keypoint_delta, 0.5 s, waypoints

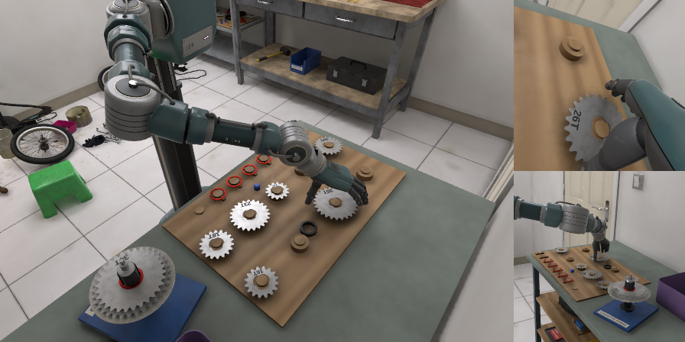R 164 618 574, 1 100 0, 100 -1 10, 96, tips 15 -10 124, 23 125 114, 4 127 120, -14 123 115, -28 104 102. Base. Camera 653, -2 67 74, 100 4 0

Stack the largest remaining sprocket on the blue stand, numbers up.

R500512500500500500500500499t503513502i500500500m500489504r501491505l500500500 B500500500
